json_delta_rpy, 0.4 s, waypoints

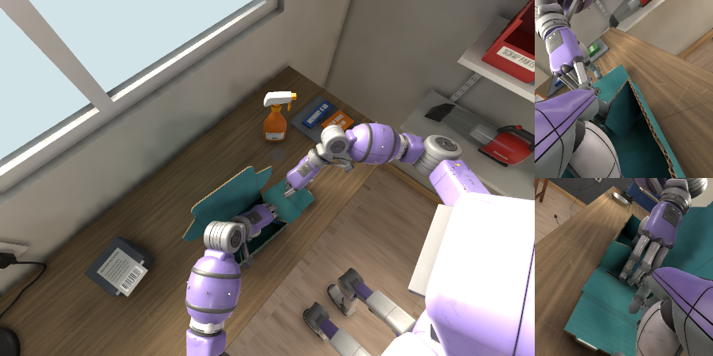R 509 -76 818, 1 9 -100, 6 99 9, 32, tips 16 14 108, 16 78 107, 6 43 75, -10 40 67. L 491 90 815, 1 -2 -100, -7 100 -2, 96, tips 15 10 122, 21 -107 124, 4 -106 125, -12 -107 121. Base. Camera 359 191 1577, 30 -27 -92, -64 -77 1

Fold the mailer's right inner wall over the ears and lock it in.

{"right": {"position": {"x": 0.2, "y": 3.8, "z": 0.8}, "rotation": {"roll": 0.2, "pitch": 0.2, "yaw": 0.1}, "grip": 0.16, "thumb": {"thumb_x": 0.0, "thumb_y": 5.0, "thumb_z": -3.0}, "index": {"index_x": 0.1, "index_y": 0.5, "index_z": 0.8}, "middle": {"middle_x": 0.0, "middle_y": -0.5, "middle_z": -0.4}, "ring": {"ring_x": 0.3, "ring_y": 0.0, "ring_z": 0.3}}, "left": {"position": {"x": 0.0, "y": 0.3, "z": -10.1}, "rotation": {"roll": 1.3, "pitch": 0.7, "yaw": 0.3}, "thumb": {"thumb_x": 0.1, "thumb_y": -2.1, "thumb_z": 1.0}, "index": {"index_x": 0.8, "index_y": 0.7, "index_z": 0.7}, "middle": {"middle_x": -3.1, "middle_y": -3.5, "middle_z": 1.0}, "ring": {"ring_x": 0.0, "ring_y": 0.3, "ring_z": 0.1}}}
